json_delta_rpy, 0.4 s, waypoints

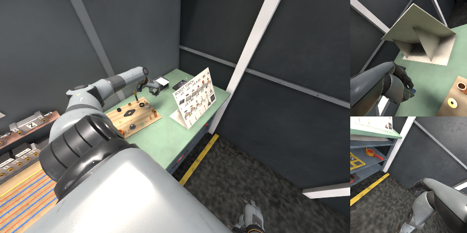R 292 -197 835, 1 1 -100, 100 0 1, 96, tips 17 -13 122, 29 106 123, 6 107 125, -18 107 121. L 539 609 954, 11 14 -98, -86 50 -2, 0, tips 17 -38 124, 24 -56 124, 6 -53 124, -13 -41 60. Base. Head 40 52. Camera 106 49 1544, 48 40 -78, 64 -77 0

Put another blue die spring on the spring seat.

{"right": {"position": {"x": 1.0, "y": 0.4, "z": -0.2}, "rotation": {"roll": -0.4, "pitch": 0.6, "yaw": 0.0}, "thumb": {"thumb_x": 0.0, "thumb_y": 0.1, "thumb_z": 0.0}, "index": {"index_x": 0.0, "index_y": -0.1, "index_z": 0.0}, "middle": {"middle_x": 0.0, "middle_y": -0.1, "middle_z": 0.0}, "ring": {"ring_x": 0.0, "ring_y": -0.1, "ring_z": 0.0}}, "left": {"position": {"x": 1.0, "y": 0.3, "z": -0.7}, "rotation": {"roll": 0.0, "pitch": 0.1, "yaw": 0.0}, "thumb": {"thumb_x": 0.7, "thumb_y": -4.8, "thumb_z": -1.1}, "index": {"index_x": 0.0, "index_y": 3.3, "index_z": -1.2}, "middle": {"middle_x": 0.0, "middle_y": 0.0, "middle_z": 1.0}, "ring": {"ring_x": 0.0, "ring_y": 0.0, "ring_z": -0.1}}, "base": {"forward": 110.6, "left": 0.0, "turn_left": 0.0}}
